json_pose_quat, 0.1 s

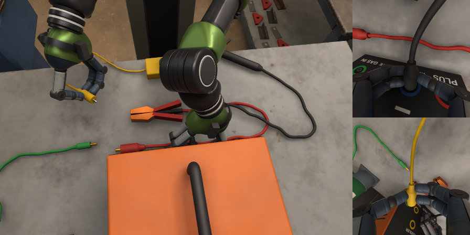R 369 -211 140, 42 1 -91, -72 60 -33, 9, tips 0 -13 128, 12 13 131, -12 14 131. L 501 12 56, 36 -24 -90, 6 97 -24, 18, tips 0 17 129, 12 -18 130, -12 -18 130. Base. Camera 642 -65 617, -39 8 -92, 14 99 3
{"right": {"position": [0.369, -0.211, 0.140], "rotation": [0.196, -0.435, 0.874, -0.092], "gripper": 0.009, "thumb": [0.000, -0.013, 0.128], "index": [0.012, 0.013, 0.131], "middle": [-0.012, 0.014, 0.131]}, "left": {"position": [0.501, 0.012, 0.056], "rotation": [0.186, 0.006, 0.975, -0.123], "gripper": 0.018, "thumb": [0.000, 0.017, 0.129], "index": [0.012, -0.018, 0.130], "middle": [-0.012, -0.018, 0.130]}, "base": [0.000, 0.000, 0.000]}

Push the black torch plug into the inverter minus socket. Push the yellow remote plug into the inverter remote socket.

{"right": {"position": [0.370, -0.211, 0.140], "rotation": [0.195, -0.436, 0.874, -0.092], "gripper": 0.000, "thumb": [0.000, 0.001, 0.121], "index": [0.012, -0.003, 0.119], "middle": [-0.012, -0.003, 0.119]}, "left": {"position": [0.508, 0.011, 0.058], "rotation": [0.188, 0.005, 0.974, -0.123], "gripper": 0.003, "thumb": [0.000, -0.001, 0.118], "index": [0.012, -0.002, 0.122], "middle": [-0.012, -0.003, 0.122]}}
